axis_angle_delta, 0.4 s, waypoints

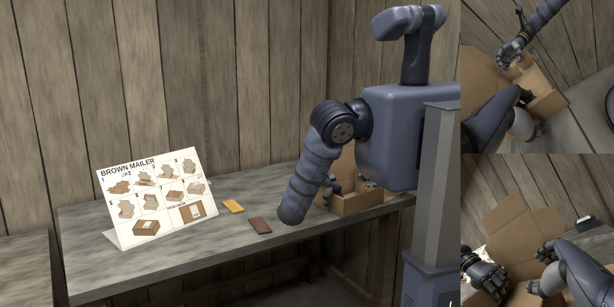R 513 -172 888, -3 97 -23, 93 12 36, 48, tips 15 16 124, 21 78 125, 4 79 125, -12 79 122, -28 82 109. L 445 17 827, 0 -1 -100, -27 96 -1, 33, tips 15 -25 124, 21 -73 125, 4 -71 126, -13 -69 122, -28 -70 109. Base. Camera -893 744 1522, 93 -22 -30, -24 -97 -4

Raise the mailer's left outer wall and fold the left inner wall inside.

right position: 0.0 0.1 -1.2; rotation: 0.02 0.99 0.15 2.1; gripper: 4.9; thumb: -0.2 -0.1 0.0; index: 0.0 -0.1 0.0; middle: 0.0 0.1 0.0; ring: -0.4 -0.6 -0.1; little: 0.0 -0.3 0.0
left position: 0.1 0.3 0.0; rotation: -0.97 -0.25 -0.01 3.4; gripper: 2.7; thumb: 0.0 -0.6 0.1; index: 0.0 0.0 0.0; middle: 0.0 0.0 0.0; ring: 0.0 0.1 0.0; little: 0.0 1.0 0.0
base: 0.0 0.0 0.0
